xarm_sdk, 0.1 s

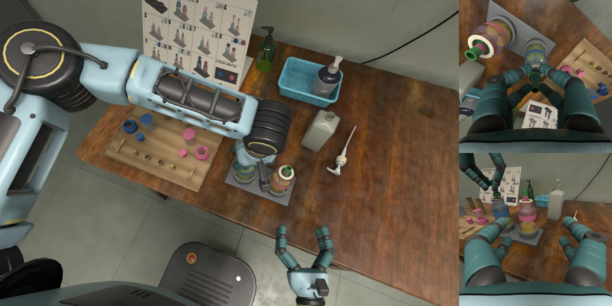R 324 -190 131, 94 33 -7, 33 -94 -1, 81, tips 18 -49 131, 19 49 131, -19 49 131, -19 -49 131. L 437 -14 192, 16 9 -98, -49 87 0, 9, tips 19 13 131, 19 -13 131, -19 -13 131, -19 13 132. Base. Camera 211 -41 711, 39 14 -91, 36 -93 1
right.set_servo_cartesian([323.6, -189.6, 131.4, -175.5, -85.9, 14.9])
right.set_gripper_position(620)
right.move_thumb(18.5, -48.8, 131.0)
right.move_index(18.6, 48.8, 131.4)
right.move_middle(-18.6, 48.8, 131.3)
right.move_ring(-18.6, -49.5, 131.0)
left.set_servo_cartesian([436.9, -13.7, 191.6, -179.9, 10.7, -150.6])
left.set_gripper_position(71)
left.move_thumb(18.6, 13.0, 131.2)
left.move_index(18.6, -12.5, 131.0)
left.move_middle(-18.6, -13.5, 131.2)
left.move_ring(-18.6, 12.9, 131.5)
base.move(0.0, 0.0, 0.0)

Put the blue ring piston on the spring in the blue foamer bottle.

right.set_servo_cartesian([323.7, -189.6, 131.3, -175.1, -85.9, 14.5])
right.move_thumb(18.5, -48.6, 131.3)
right.move_index(18.6, 49.2, 131.3)
right.move_middle(-18.6, 49.3, 131.3)
left.set_servo_cartesian([433.3, -16.2, 186.9, -180.0, 11.6, -150.6])
left.set_gripper_position(75)
left.move_thumb(18.6, 13.3, 131.6)
left.move_index(18.6, -12.9, 131.4)
left.move_middle(-18.6, -4.3, 128.0)
left.move_ring(-18.6, 3.3, 128.2)
base.move(0.0, 0.1, 0.0)
